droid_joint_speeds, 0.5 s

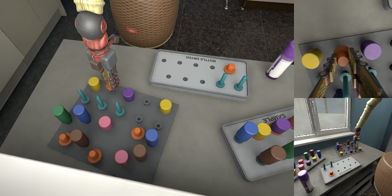R joints -8 22 34 92 0 30 15, 579 79 81, 1 0 -100, 12 99 0, 27. Torso joints 337. Base. Camera 932 406 711, -46 -22 -86, -37 93 -4

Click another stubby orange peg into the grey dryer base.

[-0.35, -0.22, 0.03, 0.21, 0.01, -0.03, 0.33, 0.85, 0.000, 0.000, 0.000, 0.000]
